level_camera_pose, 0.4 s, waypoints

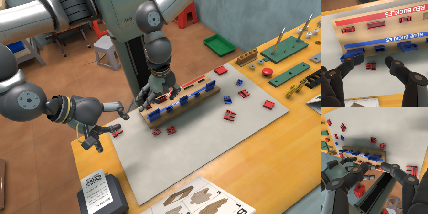R -169 418 263, 51 82 26, -72 57 -39, 22, tips 0 -20 145, 23 101 130, 0 19 147, -23 101 131. L -49 529 422, -3 100 4, 97 1 26, 38, tips 0 28 145, 23 -102 129, 0 -27 146, -23 -97 134. Base. Camera 646, -10 80 59, 99 12 0
R458604316551582526428557461022t500500500i500500500m500500500r500500500 L488632355497600504597501526038t500500500i500500500m500500500r500500500 B500500500

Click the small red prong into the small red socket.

R458605316551582526428557461022t500499500i500502499r500503497 L491635343500600501542499591038r500494495
